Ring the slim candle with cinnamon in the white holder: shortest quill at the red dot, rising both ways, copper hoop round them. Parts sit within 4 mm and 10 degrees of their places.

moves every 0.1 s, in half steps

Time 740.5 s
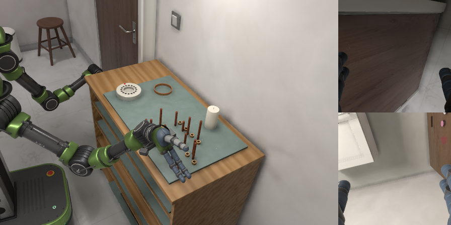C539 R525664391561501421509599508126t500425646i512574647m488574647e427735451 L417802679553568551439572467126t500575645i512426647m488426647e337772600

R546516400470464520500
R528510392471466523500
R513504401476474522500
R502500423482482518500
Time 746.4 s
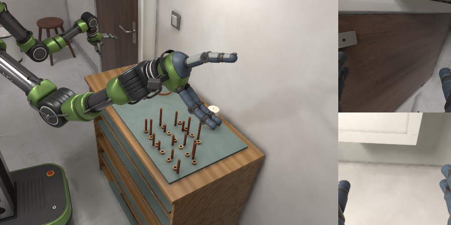C539 R532581369578498437493599488126t500425646i512574647m488574647e422649433 L417716679553568551439572467126t500575645i512426647m488426647e337689600

R495440502e501444503 L497444501e504442502
R493440501e501444503 L497444501e504442502
R492444503e499446502 L497446501e502442501
R492448503e498448504 L497452501e500442500
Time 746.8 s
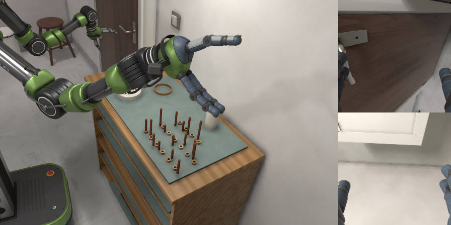C539 R532572369578498437493599488126t500425646i512574647m488574647e422640433 L417707679553568551439572467126t500575645i512426647m488426647e337680600

R494456504e498454504 L497460501e500448500
R495464502e498464504 L497468501e502460501
R495474502e501474503 L497476501e502472501
R495482502
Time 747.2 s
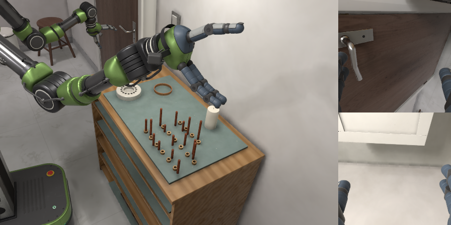C539 R532568369578498437493599488126t500425646i512574647m488574647e422633433 L417703679553568551439572467126t500575645i512426647m488426647e337673600

hold
hold
hold
R502500512497498501500t500505500i500495500m500495500 L499488491500500496500
R512506524495492507500t500509500i500491500m500491500 L500476478501500492500
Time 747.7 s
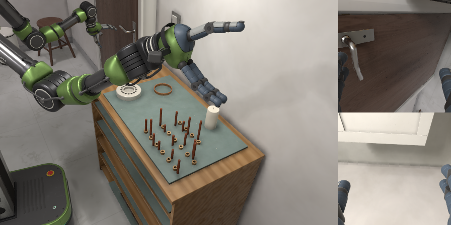C539 R532567369578498437493599488126t500426646i512573647m488573647e422633433 L417702679553568551440573467126t500575645i512426647m488426647e337673600

R527524548490484513500t500505501i500498500m500498500 L501454455504502484500
R542538570485476520500t500501500i500500499m500500499 L501432431508504480500
R553552587481472525500t500504500i500496500m500496500 L496414412509504473500
R554560599480468528500t500507499i500492500m500492500 L490406400510506470500
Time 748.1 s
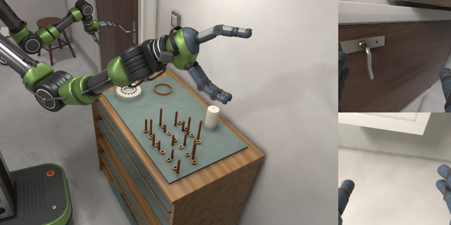C539 R539573378584502446485597480118t500432646i512567647m488567647e422634435 L418693670560560553447579470126t500575645i512426647m488426647e332676593

R553570602479466530500t500510499i500489500m500489500 L482402397509506469500
R549576605480464533500t500503501i500497501m500497501 L476400397509508469500
R542584607480464533500t500501500i500499500m500499500 L471402399506508470500
R538588607482464534500t500504500i500496500m500496500 L466406406505508472500
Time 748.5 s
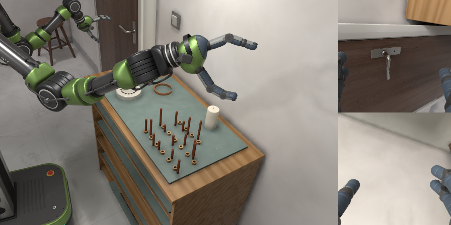C539 R547584393591510459476591467103t500439646i512560647m488560647e422637438 L416679655570548553458587475126t500575645i512426647m488426647e323680584

R530592604481464535500t500508500i500494500m500494500 L469424424505506478500
R524596603483466536500t500506500i500496500m500496500 L475446446502504484500
R518600603483466536500t500501500i500499500m500499500 L484468470
R510602600483466536500t500506499i500494499m500494499
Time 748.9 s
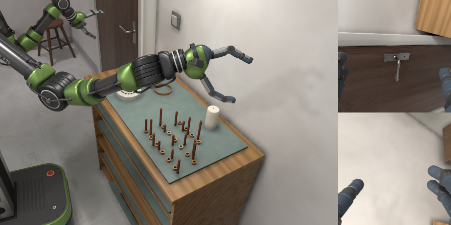C539 R552599409594524475467581453093t500446646i512555647m488555647e421639442 L412667643576538552468592479126t500575645i512426647m488426647e317681579

R503602597485466537500t500509499i500490499m500490499
R497604594485466537500t500511500i500489500m500489500
R488606590486468538500t500504500i500497500m500497500
R481608587486468540500t500511499i500492500m500492500
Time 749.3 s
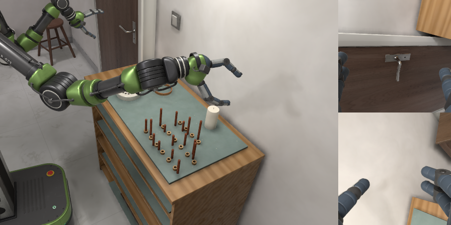C539 R553619427590543491461568437074t500455646i512545647m488545647e421642445 L412666642577538552469593479126t500575645i512426647m488426647e317681579

R473608584486468540500t500505500i500495500m500495500
R468608582486468540500t500505500i500495500m500495500
R461608577486470540500t500503500i500495500m500495500
R457606573486470540500t500505500i500495500m500495500
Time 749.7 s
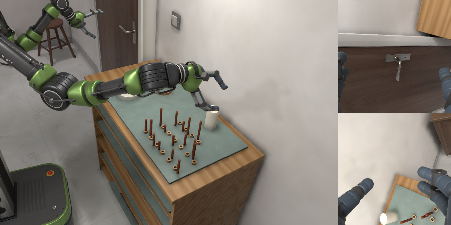C539 R549635439581559500460555427063t500461645i512541647m488541647e420644448 L412666642577538552469593479126t500575645i512426647m488426647e317681579

R450604568485470541500t500505500i500495500m500495500
R443602563487470542500t500505500i500495500m500495500
R436600560487472542500t500505500i500495500m500495500
R431596556487472542500t500505500i500495500m500495500
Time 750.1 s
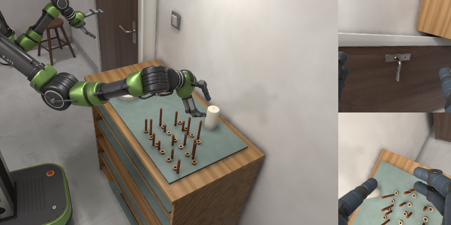C539 R542653450565576507462540417052t500466645i512535647m488535647e419646451 L412666642577538552469593479126t500575645i512426647m488426647e317681579

R426592552487474542500t500505500i500495500m500495500
R422588546486474544500t500505500i500495500m500495500
R418586541486474544500t500505500i500495500m500495500
R413580537486474544500t500505500i500495500m500495500
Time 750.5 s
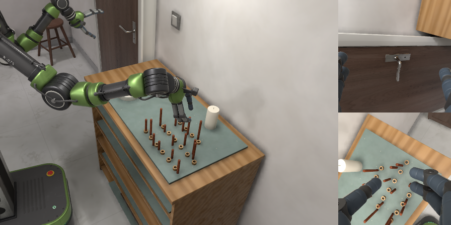C539 R528670459542591508468523408039t500473645i512529647m488529647e418649454 L412666642577538552469593479126t500575645i512426647m488426647e317681579

R412574530486474544500t500505500i500495500m500495500
R409570527486476544500t500505500i500495500m500495500
R408564522486476544500t500505500i500495500m500495500
R408558518487478542500t500505500i500495500m500495500
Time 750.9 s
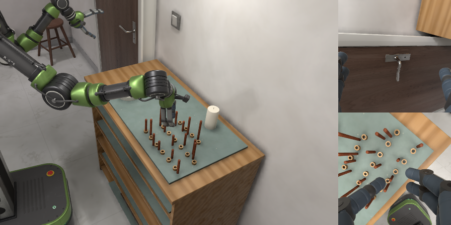C539 R513683463518598505477509403027t500479645i512523647m488523647e417651457 L412666642577538552469593479126t500575645i512426647m488426647e317681579

R424542511488482534500t500505500i500495500m500495500
R444528509492486525500i500495500m500495500
R465514505496492516500i500495500m500495500
Rt500504499i500497499m500497499
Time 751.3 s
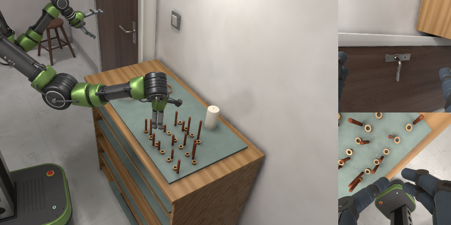C539 R503688464502600500485501401017t500484645i512517647m488517647e416652459 L412666642577538552469593479126t500575645i512426647m488426647e317681579

Rt500501500i500498500m500498500
Rt500499500
hold
Ri500499500m500499500
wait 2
R497496501
R495496502
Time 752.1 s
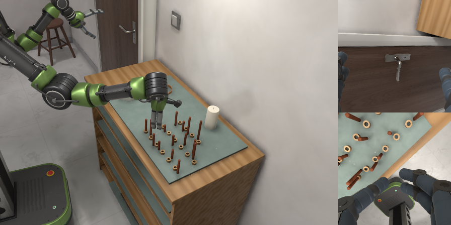C539 R502689464500600500486500401015t500483645i512515647m488515647e416652459 L412666642577538552469593479126t500575645i512426647m488426647e317681579

hold
hold
hold
hold
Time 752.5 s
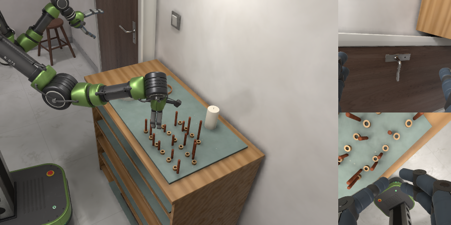C539 R502689465500600500486500401015t500483645i512515647m488515647e416652459 L412666642577538552469593479126t500575645i512426647m488426647e317681579

B503498500
B512493500
B525485500
R507504499 B535479500
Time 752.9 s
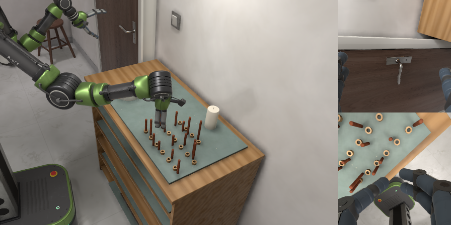C539 R508687464501600500486500401015t500483645i512515647m488515647e422652458 L418665641577537551470593478126t500575645i512426647m488426647e323681578

B541476500
L510502496 B540476500
B533480500
B520488500
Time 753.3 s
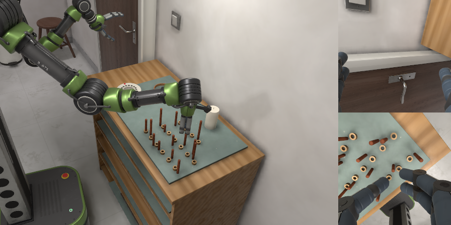C539 R531690460499600500486500401015t500483645i512515647m488515647e441652455 L441667637577538552468592479126t500575645i512426647m488426647e342681575

hold
hold
hold
hold
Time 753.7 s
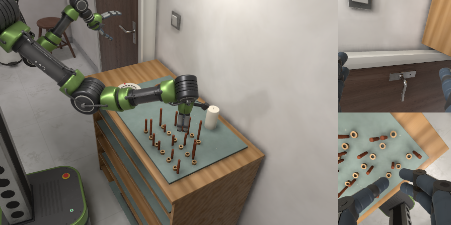C539 R527687461501600500486500401015t500483645i512515647m488515647e442653455 L436665638577537552470593479126t500575645i512426647m488426647e343681574

hold
hold
hold
hold
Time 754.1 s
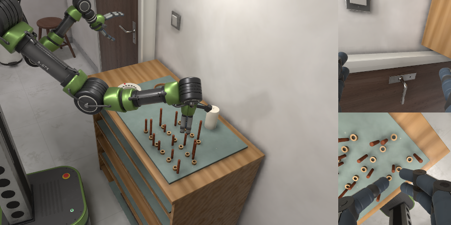C539 R530689460500600500486500401015t500483645i512515647m488515647e443652455 L440666638577538552469593479126t500575645i512426647m488426647e344681575

hold
hold
hold
hold
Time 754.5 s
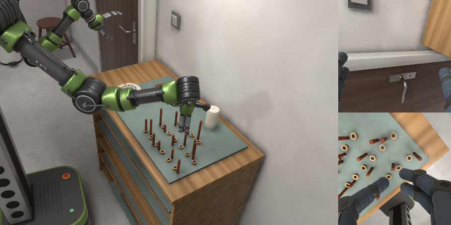C539 R528688460500600500486500401015t500483645i512515647m488515647e442652455 L438666638577538552469593479126t500575645i512426647m488426647e344681575

hold
R492504503500502500500
R480510507500506500500
R462530514500514500500
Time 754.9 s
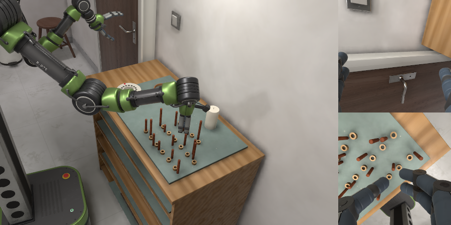C539 R528690461500600500484500401015t500483645i512515647m488515647e442653455 L439666638577538552469593479126t500575645i512426647m488426647e344681575

R448550520500520500500
R445574523500520500500
R453590519500518500500
R469600513
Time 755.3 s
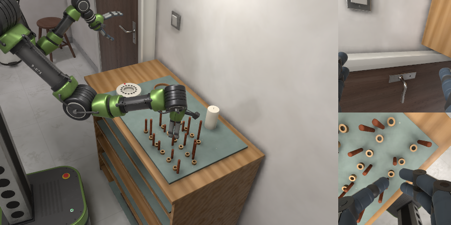C539 R521700464500600500475500403015t500483645i512515647m488515647e432662457 L438666638577538552469593479126t500575645i512426647m488426647e344681575

R484602506
R492596503
R496584500
R497558501
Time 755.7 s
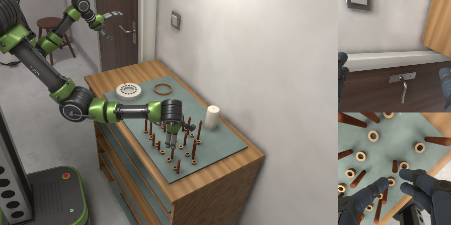C539 R519715464500600500472500404015t500483645i512515647m488515647e428665458 L439666638577538552469593479126t500575645i512426647m488426647e344681575

R497534501
R497516501
hold
hold
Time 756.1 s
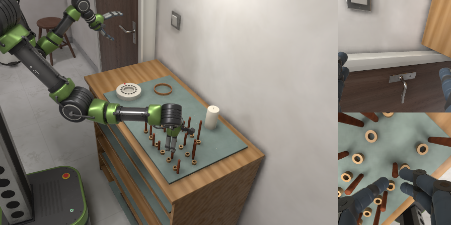C539 R519720464500600500472500404015t500483645i512515647m488515647e428665458 L438666638577538552469593479126t500575645i512426647m488426647e344681575

hold
hold
R496510498
R494522500t500502500i500498500m500498500
R494526500t500501500i500499500m500499500
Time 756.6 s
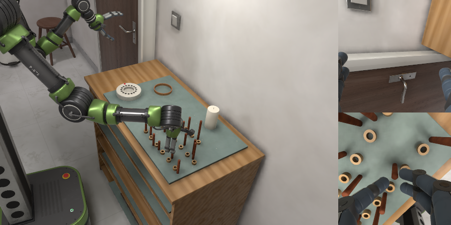C539 R518722464500600500472500404013t500484645i512514647m488514647e428665458 L438666638577538552469593479126t500575645i512426647m488426647e344681575

R496522500t500502500i500499500m500499500
Ri500499500m500499500
Rt500499500i500499500m500499500
Rt500501500i500498500m500498500
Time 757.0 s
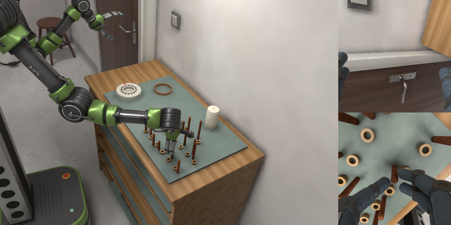C539 R518725464500600500472500404011t500485645i512513646m488513647e428665458 L438666638577538552469593479126t500575645i512426647m488426647e344681575

Rt500504500i500496500m500496500
Ri500495500m500495500
Rt500504500i500495500m500495500
R498500499t500499500i500500499m500495500
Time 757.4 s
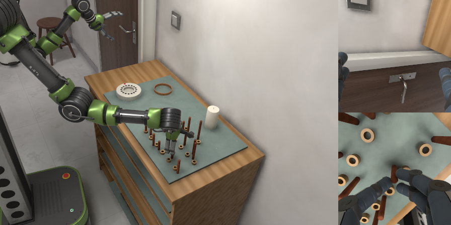C539 R518725464500600500472500404005t500488646i512510647m488508647e428665458 L438666638577538552469593479126t500575645i512426647m488426647e344681575

Rm500495500
Rt500502499i500497499m500500499
Ri500497500
hold
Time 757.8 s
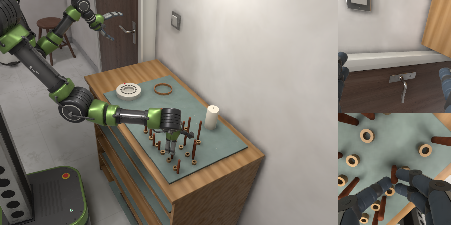C539 R518725464500600500472500404004t500488645i512510647m488507646e428665458 L438666638577538552469593479126t500575645i512426647m488426647e344681575

hold
R494490508i500497499
R490480520
R476458546
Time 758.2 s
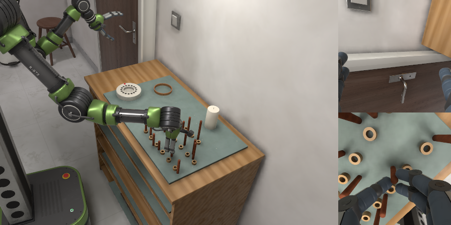C539 R518724465500600500472500404004t500488645i512510647m488508646e427666458 L439666638577538552469593479126t500575645i512426647m488426647e344681575

R464438571
R455422592498500499500
R447418606
R442430617
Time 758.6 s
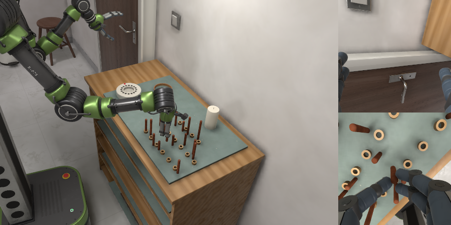C539 R512713478501600499472500404004t500488645i512510647m488508646e421669463 L438666638577538552469593479126t500575645i512426647m488426647e344681575

R439448624
R436470632499500502500
R436484633497500501500
R433494635
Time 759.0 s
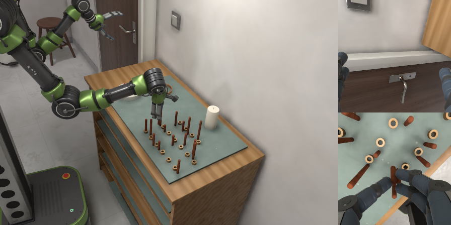C539 R503707498500600498472498404004t500488645i512510647m488508646e415673471 L438666638577538552469593479126t500575645i512426647m488426647e344681575

R435498635498500499500
R432500636
R434498637
R433500635498500499500
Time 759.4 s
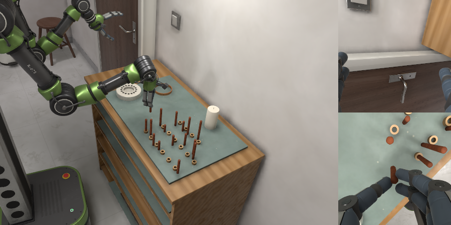C539 R491707523500600497472497404004t500488645i512510647m488508646e409675477 L438666638577538552469593479126t500575645i512426647m488426647e344681575

R435498635
R435498635
R434498637
R435498635500500500500
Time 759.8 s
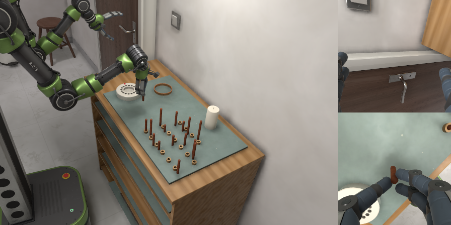C539 R482707542501600496472496404004t500488645i512510647m488508646e406674484 L438666638577538552469593479126t500575645i512426647m488426647e344681575

R433498635
R433500635
R433500635500500500500
R436510633
